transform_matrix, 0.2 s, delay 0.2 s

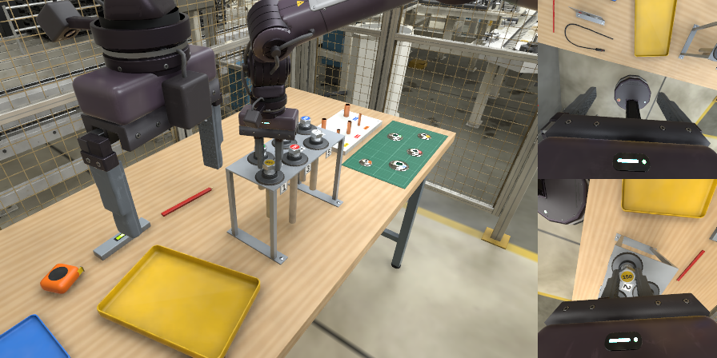R 628 -241 250, 0 0 -100, 96 27 0, 26. L 531 116 458, 0 0 -100, 0 -100 0, 110. Camera 311 315 663, 41 -71 -58, -87 -49 -2
right matrix: -0.275 0.962 0.002 0.628 0.962 0.275 -0.003 -0.241 -0.004 0.001 -1.000 0.250; gripper: 0.026
left matrix: 1.000 -0.001 0.000 0.531 -0.001 -1.000 0.002 0.116 0.000 -0.002 -1.000 0.458; gripper: 0.110

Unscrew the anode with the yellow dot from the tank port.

right matrix: -0.899 0.438 0.003 0.627 0.438 0.899 0.000 -0.240 -0.002 0.001 -1.000 0.249; gripper: 0.000
left matrix: 1.000 -0.001 0.001 0.531 -0.001 -1.000 0.001 0.116 0.001 -0.001 -1.000 0.457
